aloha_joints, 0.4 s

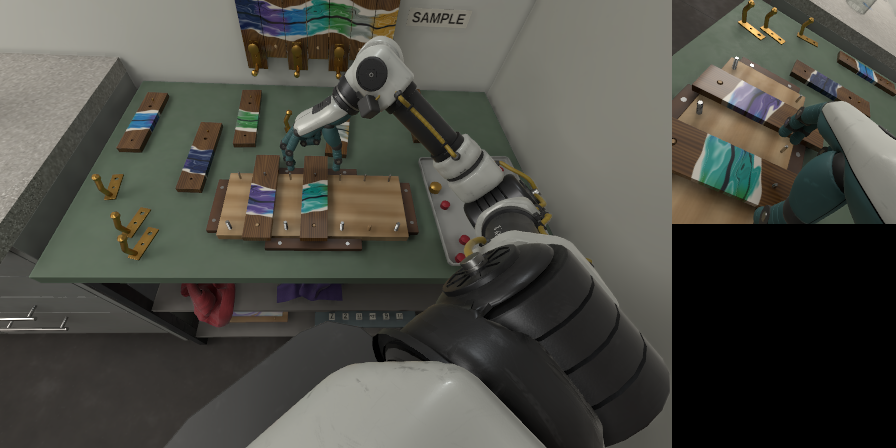R joints 21 53 116 86 -88 -16, 436 -297 82, -13 13 -98, 65 76 2, 77, tips 15 0 124, 24 92 125, 6 92 125, -10 40 62, -21 39 57. Torso joints 293. Base. Head -39 54. Camera 83 -50 528, 40 -36 -84, -62 -78 5
[0.365, 0.930, 2.030, 1.505, -1.544, -0.279, 0.80, 0.015, 0.000, 0.124, 0.024, 0.092, 0.125, 0.006, 0.092, 0.125, -0.010, 0.040, 0.062, -0.021, 0.039, 0.057, 0.293, 0.000, 0.000, 0.000, -0.672, 0.941]

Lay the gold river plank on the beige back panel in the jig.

[0.555, 0.824, 1.706, 1.316, -1.589, -0.308, 0.80, 0.015, 0.000, 0.124, 0.024, 0.093, 0.125, 0.006, 0.092, 0.125, -0.010, 0.040, 0.065, -0.021, 0.039, 0.060, 0.292, 0.000, 0.000, 0.000, -0.672, 0.941]
